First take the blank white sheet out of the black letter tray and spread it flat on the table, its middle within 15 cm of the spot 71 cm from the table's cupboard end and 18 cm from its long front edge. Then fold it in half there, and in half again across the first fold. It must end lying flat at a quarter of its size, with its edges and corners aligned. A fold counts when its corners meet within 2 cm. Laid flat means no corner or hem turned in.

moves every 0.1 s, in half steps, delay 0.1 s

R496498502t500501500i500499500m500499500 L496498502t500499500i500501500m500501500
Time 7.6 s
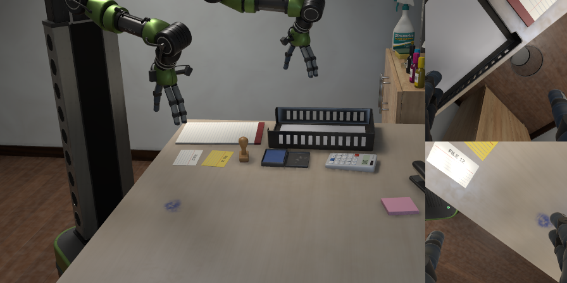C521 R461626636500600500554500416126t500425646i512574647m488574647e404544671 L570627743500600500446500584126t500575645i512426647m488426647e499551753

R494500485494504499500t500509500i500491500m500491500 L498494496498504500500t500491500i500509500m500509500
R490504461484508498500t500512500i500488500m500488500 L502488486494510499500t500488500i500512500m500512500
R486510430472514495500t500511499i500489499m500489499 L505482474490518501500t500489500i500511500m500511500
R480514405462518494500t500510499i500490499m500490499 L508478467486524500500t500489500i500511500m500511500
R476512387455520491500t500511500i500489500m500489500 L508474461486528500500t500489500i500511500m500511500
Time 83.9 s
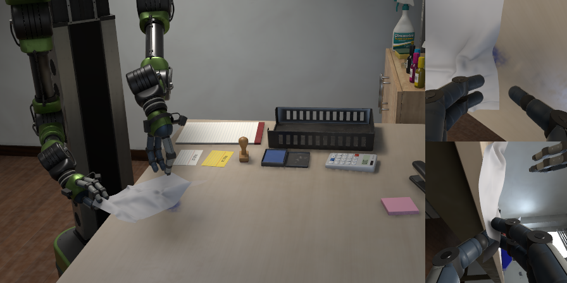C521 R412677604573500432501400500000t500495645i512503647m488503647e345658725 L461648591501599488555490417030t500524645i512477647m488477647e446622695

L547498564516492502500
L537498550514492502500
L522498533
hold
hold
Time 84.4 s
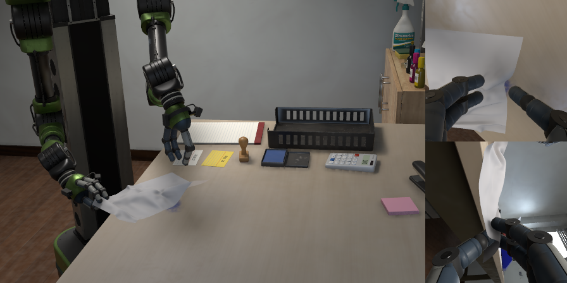C521 R412677604573500432501400500000t500495645i512503647m488503647e345658725 L470648604500600499561500420030t500524645i512477647m488477647e451626698

hold
hold
L482514500500510500500t500508500i500491500m500492500
L460532496500522500500t500517500i500483500m500483500
L438550493500532500500t500521500i500478500m500479500
L429560490500538500500
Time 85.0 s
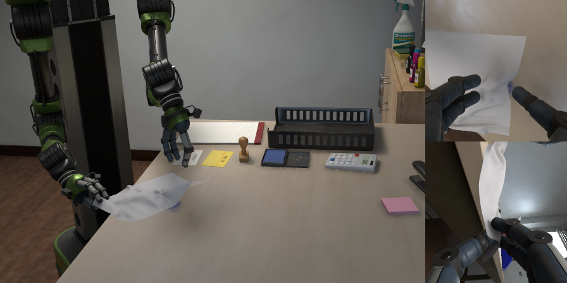C521 R412677604573500432501400500000t500495645i512503647m488503647e345658725 L468650605500600500557500418045t500532646i512470647m488470647e450627699

L429566490500538500500
L437568491500534500500t500503500
L456568495500524502500m500498500
L474564497500514502500
L490554501
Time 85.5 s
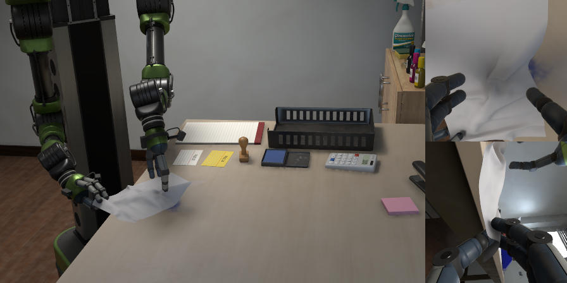C521 R412677604573500432501400500000t500495645i512503647m488503647e345658725 L454664602500600501534501406075t500547646i512454647m488455647e445630702

L498542502
L500524504498500500500
hold
hold
hold
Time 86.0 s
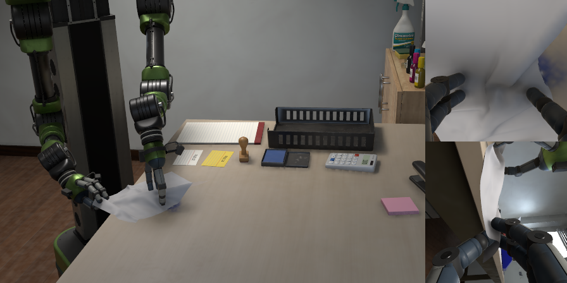C521 R412677604573500432501400500000t500495645i512503647m488503647e345658725 L453673602500600501532501405076t500547646i512454647m488454647e445632703

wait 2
L502510502t500506500i500494500m500494500
L502520502t500515500i500486500m500485500
L502520502t500522500i500482500m500481500
Lt500520499
Lt500514499i500486499m500485499
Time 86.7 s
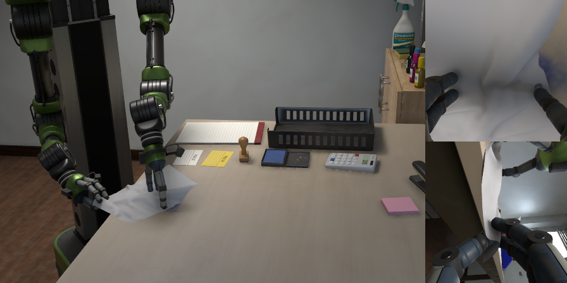C521 R412677604573500432501400500000t500495645i512503647m488503647e345658725 L453674602500600501532501405101t500560646i512442647m488443647e445632704

Lt500510498i500493499m500486498
Lt500510497i500497500m500485497
Lm500485496
Lt500506498i500501500m500495498
Lt500497501i500504501m500506502
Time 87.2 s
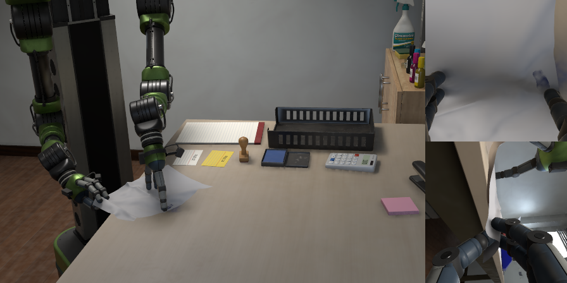C521 R412677604573500432500400500000t500495645i512503647m488503647e345658724 L452675602500600500531500405125t500570646i512431647m488426646e445632704

Lt500492502i500507502m500512503
Lt500488503i500510503m500513504
Lt500490502i500509502
Lt500494501i500507501m500506501
Lt500498500i500503500m500503500
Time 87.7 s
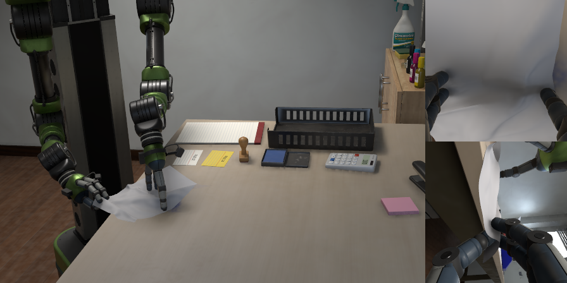C521 R412677604573500432500400500000t500495645i512503647m488503647e345658725 L453674602500600500532500405113t500565647i512435648m488434648e445632704

Lm500502500
Lt500499500
Lt500501500i500501500m500501500
hold
Lt500502500i500500499m500500499
R500498500500498500500 Lt500502499
R498498496500496500500 L502506504502496500500
R497500490500492500500 L500506504502492500500
